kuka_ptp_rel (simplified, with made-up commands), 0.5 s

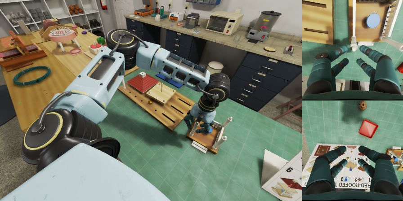R joints 146 79 -121 112 -72 109 114, 379 -369 320, 0 0 -100, -17 99 0, 26, tips 19 -22 131, 19 21 131, -19 22 131, -19 -21 131. L joints 104 33 -109 107 -82 76 -12, 435 92 140, 0 1 -100, 13 -99 -1, 25, tips 19 23 130, 19 -18 130, -19 -17 131, -19 18 131. Torso joints 751. Base. Camera 111 53 591, 49 46 -74, 68 -73 0

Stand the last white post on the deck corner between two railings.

R: PTP_REL {A1 0.04, A2 0.03, A3 0.03, A4 0.13, A5 0.03, A6 0.03, A7 0.12}
R: GRIP(26.0)
L: PTP_REL {A1 3.75, A2 4.60, A3 2.38, A4 2.03, A5 3.34, A6 4.33, A7 -2.63}
L: GRIP(25.4)
L: SET_thumb({thumb_x 0.0, thumb_y -1.7, thumb_z 0.1})
L: SET_middle({middle_x 0.0, middle_y -0.9, middle_z 0.0})
